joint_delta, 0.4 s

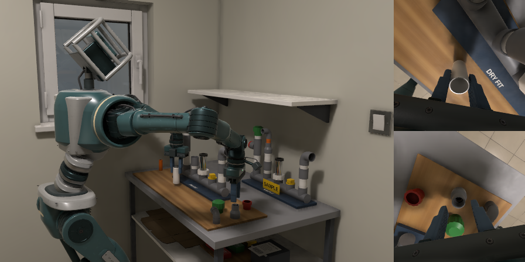R joints 104 69 -123 100 -88 69 86, 432 -390 93, 0 0 -100, -84 -55 0, 43. L joints 92 20 -110 90 -88 71 -83, 468 63 86, 0 1 -100, 47 -88 0, 31. Torso joints 373. Base. Camera -489 -1365 568, 59 79 -17, 80 -60 1

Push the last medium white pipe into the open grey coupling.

L587506544497584578545469
